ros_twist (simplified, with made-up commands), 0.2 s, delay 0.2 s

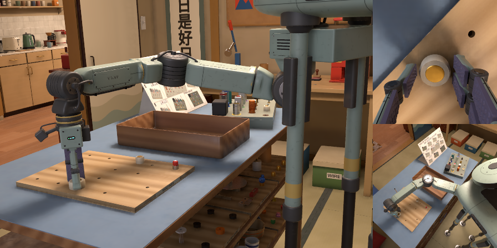R 438 604 39, 0 0 -100, 93 -38 0, 50. Base. Camera -558 1004 439, 77 -59 -25, -62 -78 -4

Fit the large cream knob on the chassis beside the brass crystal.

twist: {linear: {x: 0.000, y: -0.001, z: -0.002}, angular: {x: 0.00, y: 0.00, z: 0.00}}
gripper: {position: 0.009}
cmd_vel: {linear: {x: 0.000, y: 0.000}, angular: {z: 0.00}}
